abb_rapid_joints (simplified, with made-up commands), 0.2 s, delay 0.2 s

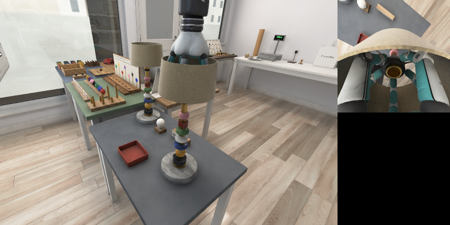R joints -7 31 108 0 42 117, 568 61 370, 0 0 -100, -35 -94 0, 58, tips 0 -37 147, 35 -12 147, 22 30 147, -22 29 146, -35 -12 146. Torso joints 850. Base. Camera 241 -292 528, 53 71 -48, 81 -58 4
MoveAbsJ [-6.8,30.8,107.8,-0.2,41.6,117.4], v10, fine, tool0;
g_MoveTo 57.7;
Set_thumb [0.0,-36.8,146.6];
Set_index [34.8,-11.6,146.5];
Set_middle [21.9,29.7,146.5];
Set_ring [-22.2,29.4,146.4];
Set_little [-34.9,-11.6,146.1];
Set_torso [849.8];
Set_base [0.0,0.0,0.0];

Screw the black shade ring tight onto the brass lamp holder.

MoveAbsJ [-6.7,30.8,107.7,0.2,41.6,68.2], v10, fine, tool0;
g_MoveTo 58.8;
Set_thumb [0.0,-36.8,146.5];
Set_index [35.8,-12.3,146.5];
Set_middle [22.6,29.8,146.4];
Set_ring [-22.4,29.6,146.3];
Set_little [-36.1,-11.7,146.2];
